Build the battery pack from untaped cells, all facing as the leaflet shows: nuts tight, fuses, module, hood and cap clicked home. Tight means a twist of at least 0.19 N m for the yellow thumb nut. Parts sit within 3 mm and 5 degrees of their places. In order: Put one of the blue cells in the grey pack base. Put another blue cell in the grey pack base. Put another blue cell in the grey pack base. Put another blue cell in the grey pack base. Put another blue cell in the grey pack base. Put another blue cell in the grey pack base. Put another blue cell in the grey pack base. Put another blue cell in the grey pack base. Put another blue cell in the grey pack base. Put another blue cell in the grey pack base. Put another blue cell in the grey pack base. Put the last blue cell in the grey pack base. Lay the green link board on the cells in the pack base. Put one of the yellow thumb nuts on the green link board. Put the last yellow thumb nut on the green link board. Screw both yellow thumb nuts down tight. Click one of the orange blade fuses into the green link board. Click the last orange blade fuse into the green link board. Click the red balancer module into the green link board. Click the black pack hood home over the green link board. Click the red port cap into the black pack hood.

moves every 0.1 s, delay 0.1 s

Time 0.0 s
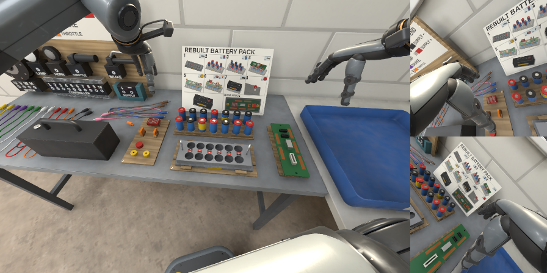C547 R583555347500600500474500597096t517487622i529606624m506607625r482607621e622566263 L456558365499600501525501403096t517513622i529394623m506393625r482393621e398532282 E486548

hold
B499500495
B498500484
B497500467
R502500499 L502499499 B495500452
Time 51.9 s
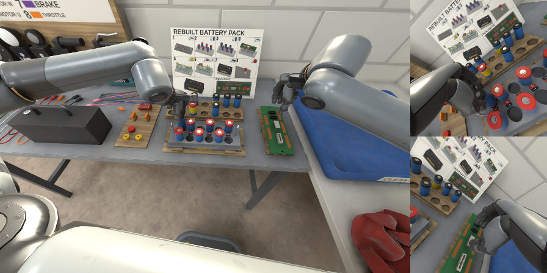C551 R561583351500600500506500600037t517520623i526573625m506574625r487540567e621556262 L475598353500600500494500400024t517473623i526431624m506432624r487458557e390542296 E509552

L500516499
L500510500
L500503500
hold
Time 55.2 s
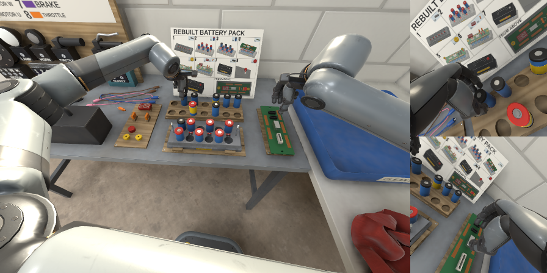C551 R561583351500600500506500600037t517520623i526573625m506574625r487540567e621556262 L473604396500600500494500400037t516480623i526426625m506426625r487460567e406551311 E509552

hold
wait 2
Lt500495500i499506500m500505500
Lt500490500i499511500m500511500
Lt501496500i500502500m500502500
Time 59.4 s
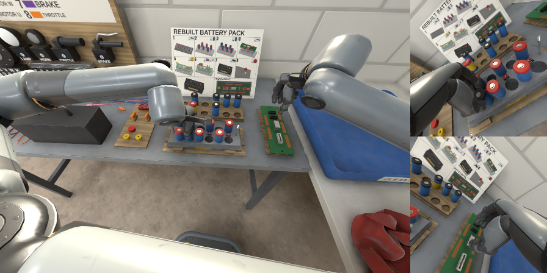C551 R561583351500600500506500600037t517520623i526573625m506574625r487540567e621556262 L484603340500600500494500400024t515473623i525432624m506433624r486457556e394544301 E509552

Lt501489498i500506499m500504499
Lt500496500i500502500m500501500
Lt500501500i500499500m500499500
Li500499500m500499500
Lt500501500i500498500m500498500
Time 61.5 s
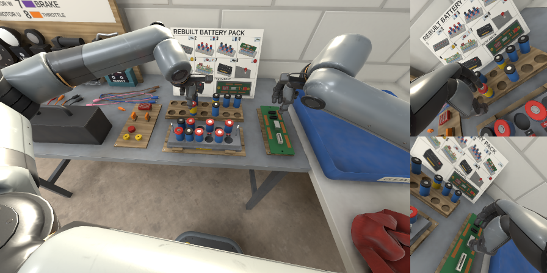C551 R561583351500600500506500600037t517520623i526573625m506574625r487540567e621556262 L485593375499600499494499400037t516480624i526426625m506426624r487460566e405545310 E509552

L502502547
L502505541
L501513526
L501520511
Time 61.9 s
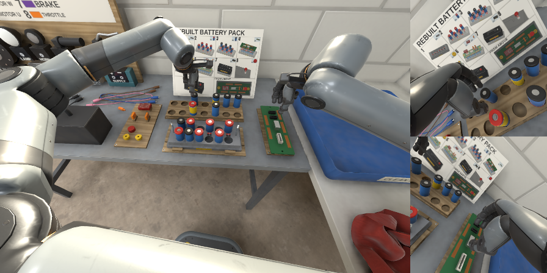C551 R561583351500600500506500600037t517520623i526573625m506574625r487540567e621556262 L486594392499600499494499400037t516480624i526426625m506426624r487460567e412547314 E509552

L500524503
L500522501
L500513500
hold
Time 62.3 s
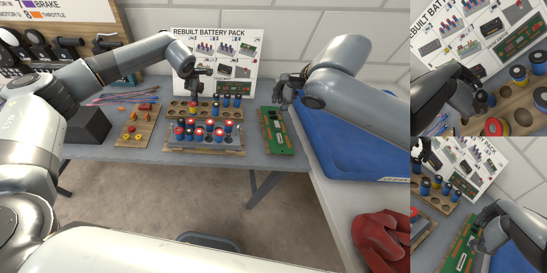C551 R561583351500600500506500600037t517520623i526573625m506574625r487540567e621556262 L486603396500600500494500400037t516480624i526426625m506426624r487460567e414551315 E509552

hold
hold
hold
Lt500497500i500503500m500502500
Lt500491500i499509500m500508500
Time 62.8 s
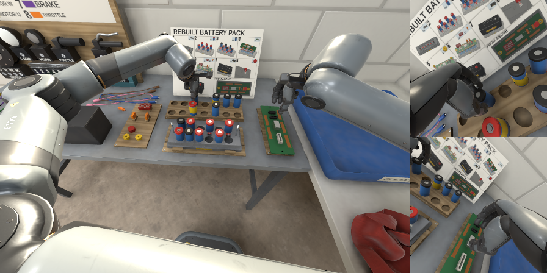C551 R561583351500600500506500600037t517520623i526573625m506574625r487540567e621556262 L486604395500600500494500400037t516480624i526426625m506426624r487460567e414551315 E509552

Lt500495500i499506500m500510500
Lt500496500i499506500m500505500
Lt501497499i500503499m500500499
Lt501490498i500505499m500501499r500500498
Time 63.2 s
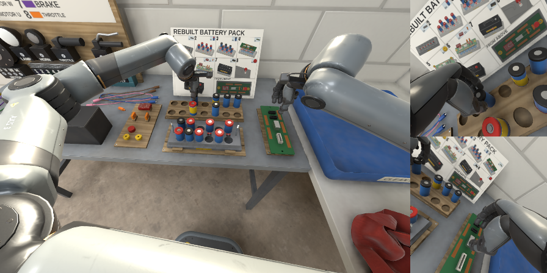C551 R561583351500600500506500600037t517520623i526573625m506574625r487540567e621556262 L486604395500600500494500400027t516476624i525433625m506433625r487460567e414551315 E509552

Lt502485496i499507498m500504498r500500497
Lm500505498r500500497
L500498500i499509498m500506498r500500497
L500488500t501487497r500500497
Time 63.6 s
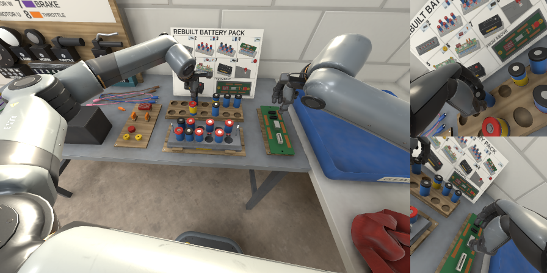C551 R561583351500600500506500600037t517520623i526573625m506574625r487540567e621556262 L486604395500600500494500400025t516473623i525432625m506432624r487460563e414551315 E509552

L500475500t501486497r500500497
L500462500i499510497m500507498r500500497
L501455497t502484496
L502458487r500499497
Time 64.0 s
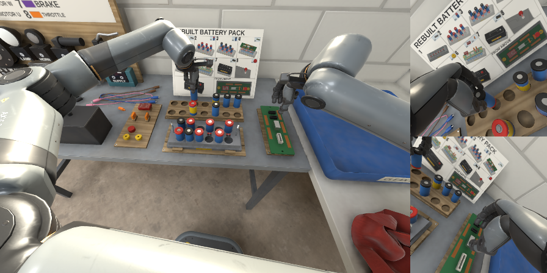C551 R561583351500600500506500600037t517520623i526573625m506574625r487540567e621556262 L486589395500600500494500400024t516474624i525433625m506433624r487460559e414546315 E509552

L504469475
L507482462
L508494453r500499499
L509500450
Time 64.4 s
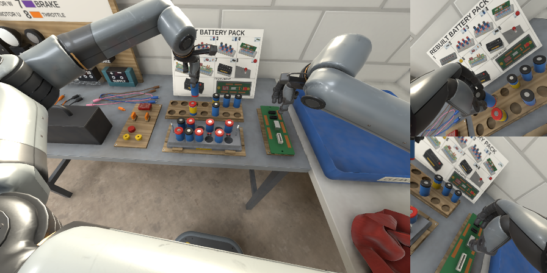C551 R561583351500600500506500600037t517520623i526573625m506574625r487540567e621556262 L488581382500600500494500400024t516474624i525433625m506433624r487459557e410541313 E509552

L509500450
L509500450
L509501453
L507505464
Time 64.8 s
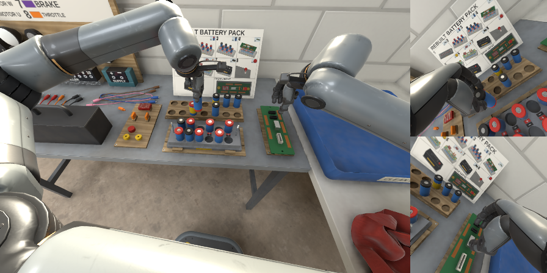C551 R561583351500600500506500600037t517520623i526573625m506574625r487540567e621556262 L492581361500600501494501400024t516474624i525433625m506433624r487458557e405539309 E509552

L505509477
L502508489
hold
hold
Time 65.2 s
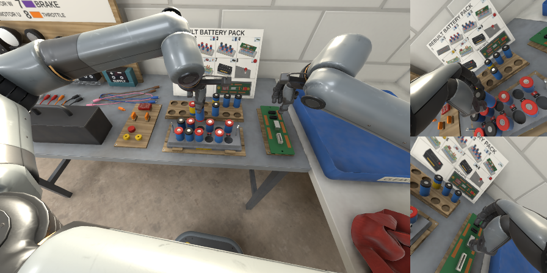C551 R561583351500600500506500600037t517520623i526573625m506574625r487540567e621556262 L494584352500600500494500400024t516474624i525433625m506433624r487458557e404539309 E509552

hold
L500511499
L500523499
L500527500
L501525500
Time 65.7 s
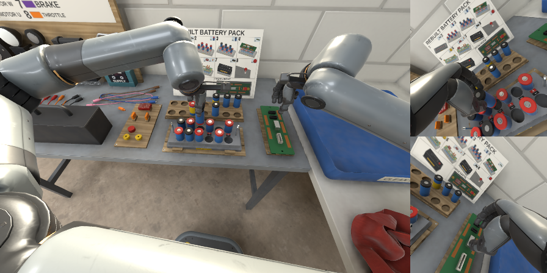C551 R561583351500600500506500600037t517520623i526573625m506574625r487540567e621556262 L494589352500600500494500400024t516474624i525433625m506433624r487458557e404541309 E509552

L500520500
L500516500
L500516499
L500517499
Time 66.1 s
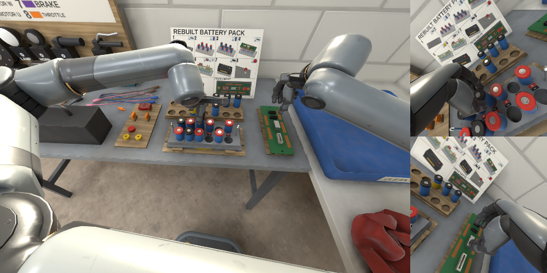C551 R561583351500600500506500600037t517520623i526573625m506574625r487540567e621556262 L494598352500600500494500400024t516474624i525433625m506433624r487458557e404545309 E509552

L500511500
L500503500
hold
hold
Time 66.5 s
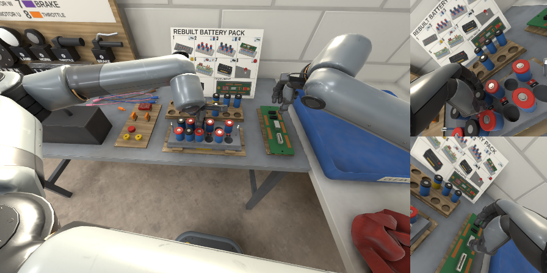C551 R561583351500600500506500600037t517520623i526573625m506574625r487540567e621556262 L494603352500600500494500400024t516474624i525433625m506433624r487458557e404547309 E509552

R492504513 Lt502488497i499507498m500505498
R483508528 L500497500t501496499i500502499m500502499
R476512538 L499486501t500501500i500499500m500499500
R473513543 L495475501t500501500i500499500m500499500
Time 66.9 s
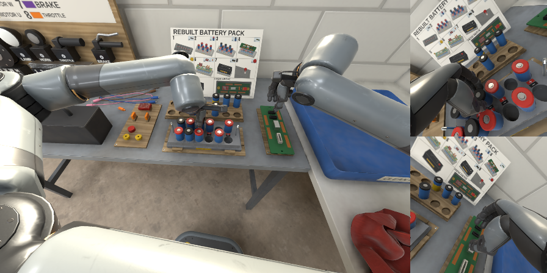C551 R557585357500600500506500600037t517520623i526573625m506574625r487540567e617558268 L494603352500600500494500400025t516474624i525432625m506433624r487458557e404547310 E509552

R472513544 L480474502t500501500i500498500m500498500
R471513544 L464479504t500502500i500498500m500498500
R471514544 L455485505t500505500i500495500m500495500r500501504
R472514542e464501528 L452490506r500501505
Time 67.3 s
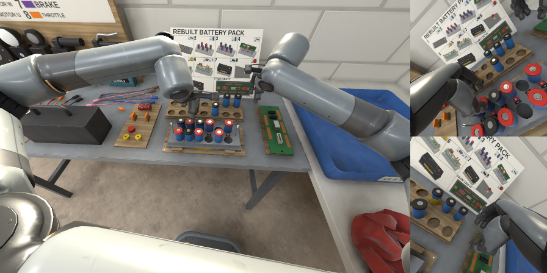C551 R545591376500600499506501600037t517520623i526573625m506574625r487540567e602563285 L485593353500600500494500400029t516476624i526430625m506431624r487458557e397541303 E509552

R479517534e470500521 L453491506t501502500r500501505
R487519522 L454490506r500501505
R494522511 L454490506r500501505
R499522503 L453489506
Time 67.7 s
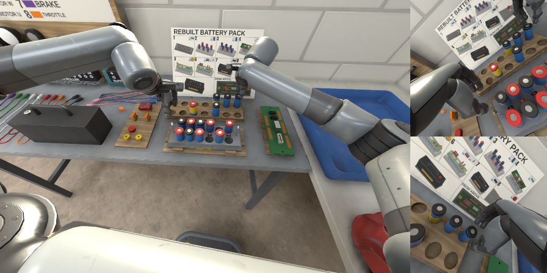C551 R536598391501600499506501600037t517520623i526573625m506574625r487540567e590564295 L465589356500600500494500400037t517480624i526426625m506427624r487459563e385535287 E509552

R501514500 L453490506
L455491506
R500501500 L462492505
L471494503
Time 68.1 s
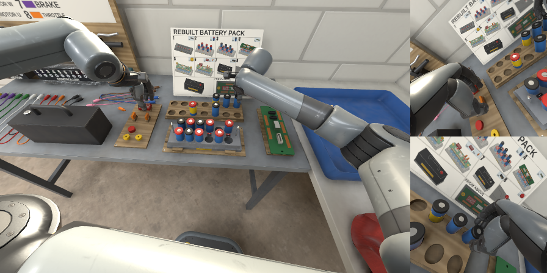C551 R535604392500600500506500600037t517520623i526573625m506574625r487540567e589566295 L444584358500600500494500400037t517480624i526426625m506426624r487460566e379528271 E509552

L485497502
L496499501
hold
hold
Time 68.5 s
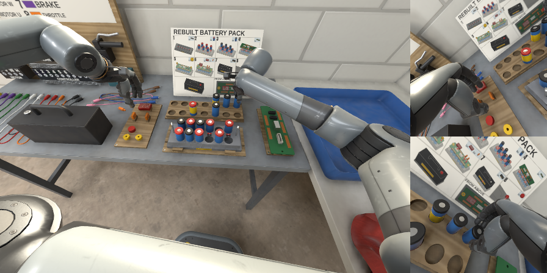C551 R535605392500600500506500600037t517520623i526573625m506574625r487540567e589567295 L436583359500600500494500400037t517480624i526426625m506426624r487460566e379526266 E509552

Rt500502500i500498500m500497500
Rt500508500i499492500m500491500
Rt500502500i500499500m500499499
Rt501507499i500497500m500497499r500500499
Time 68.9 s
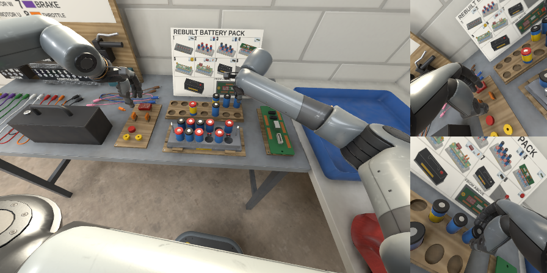C551 R535604392500600500506500600028t517524623i526569625m506569625r487540567e589567295 L436583359500600500494500400037t517480624i526426625m506426624r487460566e379526266 E509552

Rt501511498i500496499m500495498r500500497
Rt501515496i499493498m500492498
R500497500r500500497
R500487500t501514497i499493499m500492498r500500497
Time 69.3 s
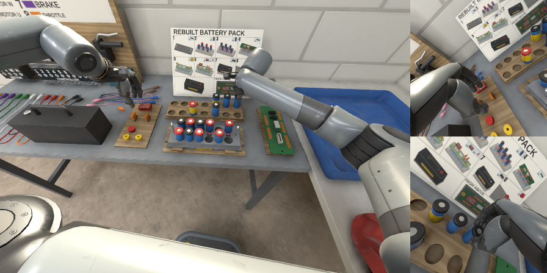C551 R535605392500600500506500600024t517527623i525568624m506569624r487540564e589567295 L436583359500600500494500400037t517480624i526426625m506426624r487460566e379526266 E509552

R500475500r500500497
R500462500r500500497
R500454497r500500497
R496459486e506483500
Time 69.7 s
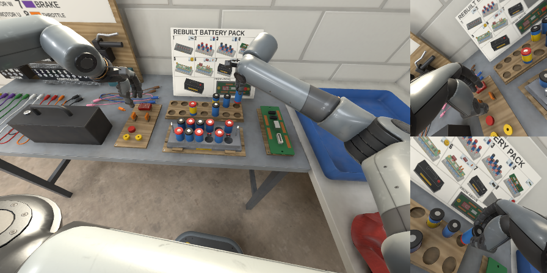C551 R536589391500600500506500600024t517527623i525568625m506568625r487540560e589561296 L436583359500600500494500400037t517480624i526426625m506426624r487460566e379526266 E509552

R492471473r500501498e512489495
R490484461e517497490
R488495454
R486499451r500501499
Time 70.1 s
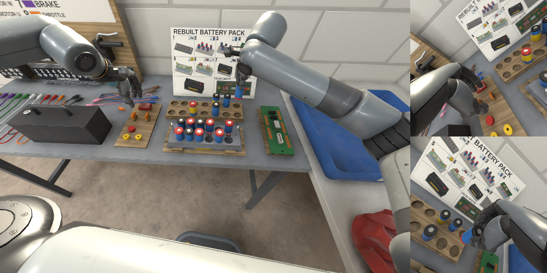C551 R531581376500600501506499600024t517527623i525568625m506568625r487541558e595559292 L436582359500600500494500400037t517480624i526426625m506426624r487460566e379526266 E509552

R486500451
R486501450
R486500450e510503491
R486500451e508502493
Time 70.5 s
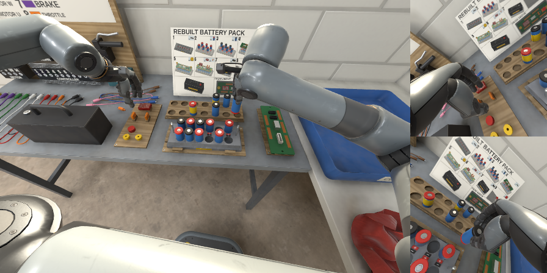C551 R526581356500600501506499600024t517527623i525568625m506568625r487542557e600561288 L436582359500600500494500400037t517480624i526426625m506426624r487460566e379526266 E509552

R487501453e505503495
R489507463
R493510477
R496508489
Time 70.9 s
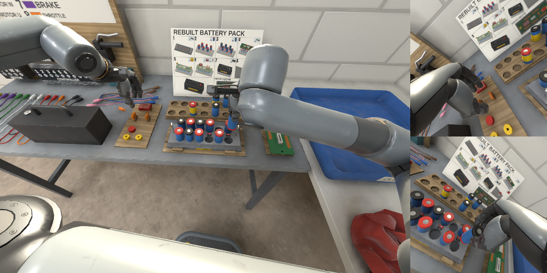C551 R521584338500600500506500600024t517527623i525568625m506568625r487542557e602564286 L436583359500600500494500400037t517480624i526426625m506426624r487460566e379526266 E509552

hold
hold
hold
R499511499500500499500
R498523499501500498500
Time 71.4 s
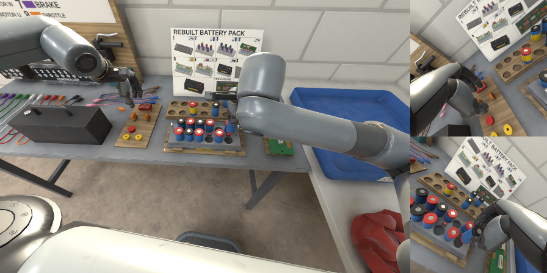C551 R520585337500600500506500600024t517527623i525568625m506568625r487542557e602564286 L436583359500600500494500400037t517480624i526426625m506426624r487460566e379526266 E509552

R499526499
R500524499
R500520500
R500516500
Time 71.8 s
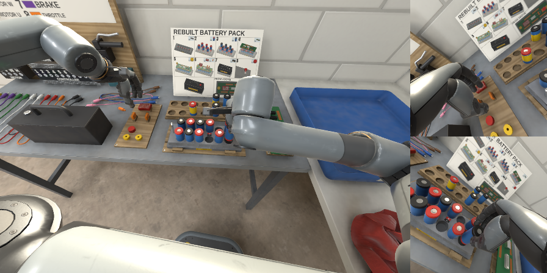C551 R520595337502600501506499600024t517527623i525568625m506568625r487542557e602568284 L436583359500600500494500400037t517480624i526426625m506426624r487460566e379526266 E509552

R500516500
R500517500
R500511499
hold
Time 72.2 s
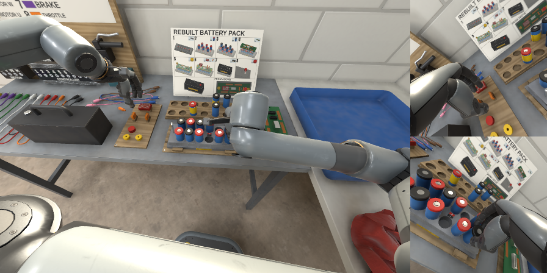C551 R520603337502600501506499600024t517527623i525567625m506568624r487542557e603572282 L436583359500600500494500400037t517480624i526426625m506426624r487460566e379526266 E509552

hold
hold
hold
R500502501t501511497i500495499m500495498
Rt500504499i500498499m500498499
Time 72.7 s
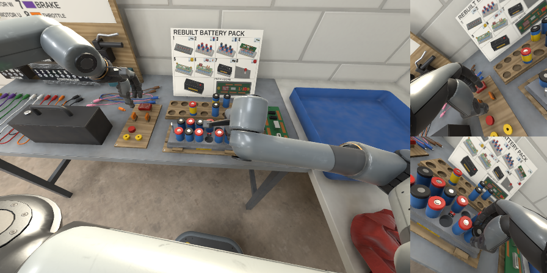C551 R520603337502600501506498600024t517527623i525567625m506568624r487542557e603572282 L436583359500600500494500400037t517480624i526426625m506426624r487460566e379526266 E509552

R500501501t500499500i500501500m500501500
Rt500499500i500502500m500502500
Rt500499500i500503500m500503500
Rt500499499i500503500m500504500
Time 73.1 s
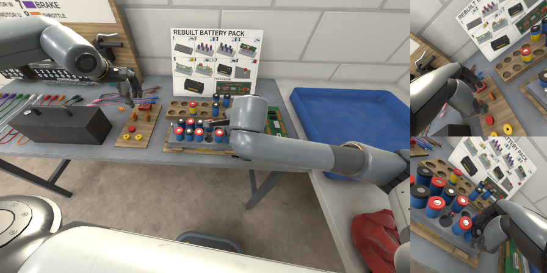C551 R520603337502600501506499600027t517524624i525569625m506567624r487542557e603572282 L436583359500600500494500400037t517480624i526426625m506426624r487460566e379526266 E509552

Rt500496500i500505500m500508501r500499501
Rt500495500m500509501r500499505
Rt500497500i500502500m500509501r500499505
R500502501m500508501r500499506
